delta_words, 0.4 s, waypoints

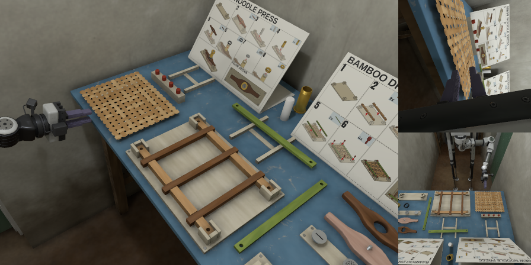R -301 693 737, 77 23 59, 18 -97 14, 20. Base. Camera 739, 5 71 70, 100 -7 0

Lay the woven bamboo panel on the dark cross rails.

R right 16 down 21 away 12 tipaway 0
